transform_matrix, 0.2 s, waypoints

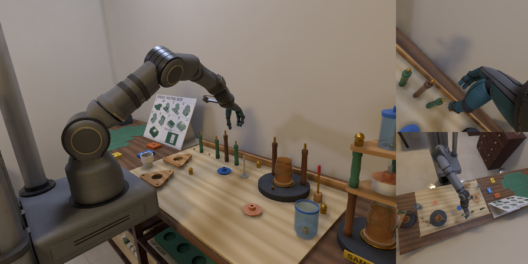R 666 62 196, 1 -1 -100, 100 -2 1, 43, tips 12 12 105, 18 67 105, 4 67 106. Base. Camera -94 -618 492, 60 74 -30, 76 -65 -8
matrix: 0.022 1.000 0.005 0.666 1.000 -0.022 -0.006 0.062 -0.006 0.005 -1.000 0.196; gripper: 0.043; thumb: 0.012 0.012 0.105; index: 0.018 0.067 0.105; middle: 0.004 0.067 0.106
base: 0.000 0.000 0.000

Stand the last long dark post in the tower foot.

matrix: -0.021 1.000 0.001 0.665 1.000 0.021 0.003 0.102 0.003 0.001 -1.000 0.191; middle: 0.004 0.066 0.105
